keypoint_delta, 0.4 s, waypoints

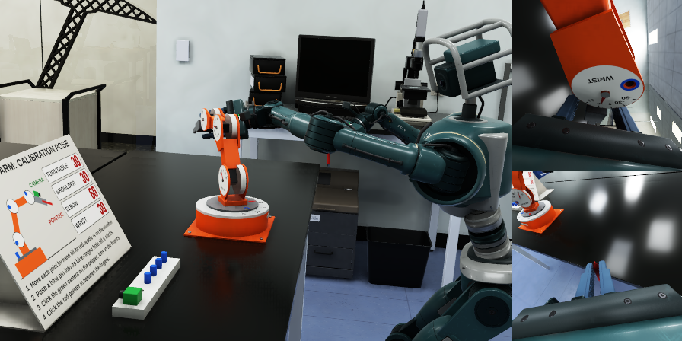R 266 417 2048, -75 58 -31, -38 0 92, 11. L -135 318 1823, -97 23 8, -17 -87 46, 54. Base. Camera 546, 1 24 97, 100 -4 0

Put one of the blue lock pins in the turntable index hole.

R500501501496499509504500490 L560480490504519489496481511 B500500500
